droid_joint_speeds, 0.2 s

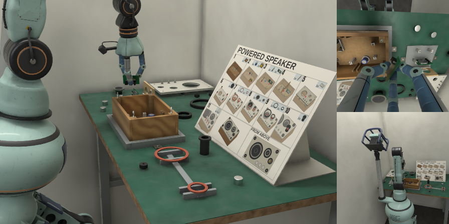R joints -10 -7 136 6 37 -56, 290 75 141, 7 11 -99, 49 86 13, 5, tips 0 -14 149, 7 5 146, -7 5 146. Torso joints 209. Base. Camera -62 -1243 481, 33 89 -32, 94 -34 0

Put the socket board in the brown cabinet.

[0.67, 0.25, 0.06, 0.48, -0.06, -2.14, 1.00, 0.000, 0.000, 0.000, 0.000, 0.000, 0.000, 0.000, 0.000, 0.000, 0.000, 0.000, 0.000, 0.00]
